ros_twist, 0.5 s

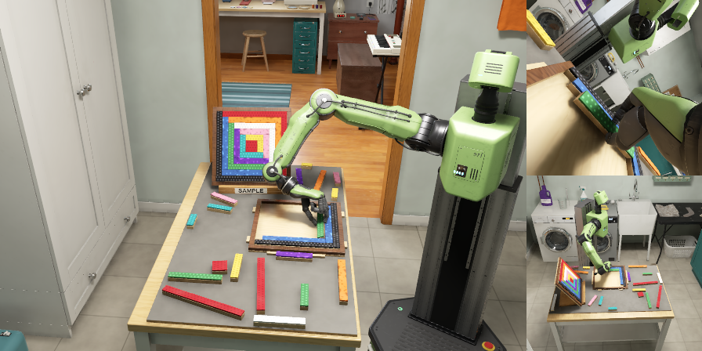R 375 -370 41, 18 47 -86, -47 81 35, 8, tips 15 31 124, 15 63 125, 7 45 63, -10 43 56. Base. Camera 1613 263 946, -72 -50 -47, -57 82 0

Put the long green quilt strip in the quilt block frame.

twist: {linear: {x: 0.000, y: 0.000, z: 0.000}, angular: {x: 0.00, y: 0.00, z: 0.00}}
gripper: {position: 0.010}
thumb: {thumb_x: -0.004, thumb_y: -0.037, thumb_z: 0.010}
index: {index_x: -0.005, index_y: 0.036, index_z: 0.010}
middle: {middle_x: 0.000, middle_y: 0.000, middle_z: 0.000}
ring: {ring_x: 0.000, ring_y: 0.000, ring_z: 0.000}
cmd_vel: {linear: {x: 0.000, y: 0.000}, angular: {z: 0.000}}
